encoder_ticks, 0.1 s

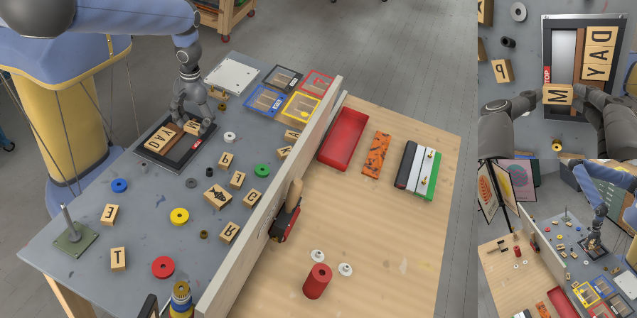R joints 116 20 -115 125 -65 6 7, 599 -3 77, 8 1 -100, -99 -9 -8, 51, tips 0 -37 177, 15 37 178, -15 37 178. Torso joints 645. Base. Camera 1172 -742 938, -32 60 -73, 82 56 11
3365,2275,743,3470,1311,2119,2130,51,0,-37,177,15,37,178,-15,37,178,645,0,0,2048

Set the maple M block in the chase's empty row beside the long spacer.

3356,2268,742,3469,1316,2119,2118,37,0,-28,175,15,29,177,-15,30,177,645,0,0,2048
